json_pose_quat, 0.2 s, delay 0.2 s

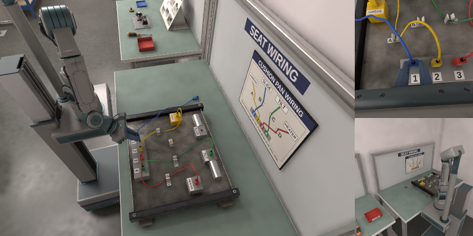R 287 -293 126, 65 -4 -76, -6 -100 0, 18. Base. Camera 324 -874 918, 17 62 -77, 96 -27 0
{"arm": {"position": [0.287, -0.293, 0.126], "rotation": [0.008, 0.938, -0.028, 0.345], "gripper": 0.018}, "base": [0.000, 0.000, 0.000]}

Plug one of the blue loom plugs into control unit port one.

{"arm": {"position": [0.291, -0.292, 0.110], "rotation": [0.010, 0.937, -0.028, 0.348], "gripper": 0.000}}
